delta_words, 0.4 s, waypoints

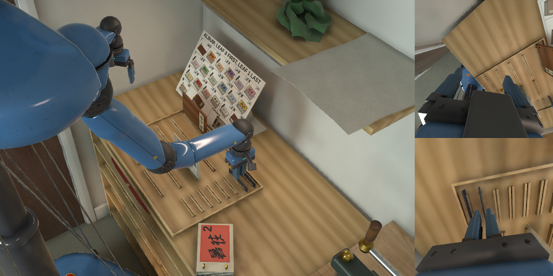R 124 1281 1069, 0 100 0, -84 0 -55, 14. L -331 1110 1407, 0 100 0, 98 0 -21, 94. Base. Camera 2136, 1 72 70, 100 -1 0

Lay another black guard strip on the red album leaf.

R down 25 away 1 tipaway 0 L right 0 B500500500
